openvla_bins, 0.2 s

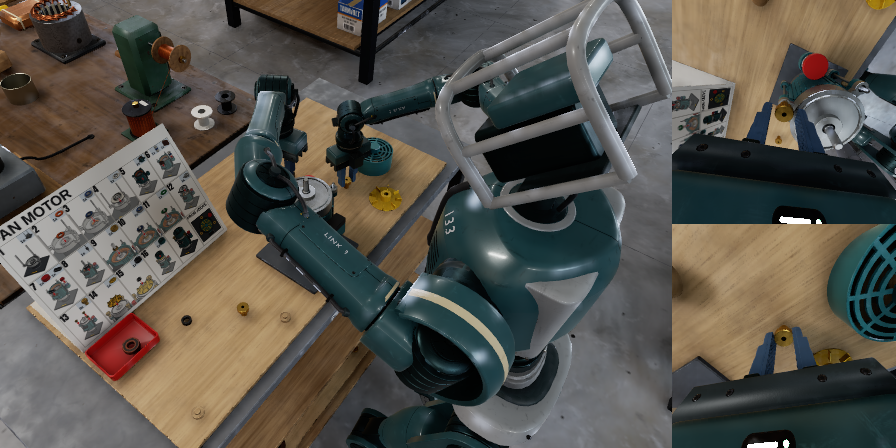R 30 -121 1337, -3 65 76, 82 -42 39, 24. L -120 -109 1072, -3 65 76, 89 37 -28, 33. Base. Camera 979, 3 -65 -76

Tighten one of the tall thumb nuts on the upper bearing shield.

128 128 128 128 128 128 0 128 128 128 128 128 128 77 128 128 128
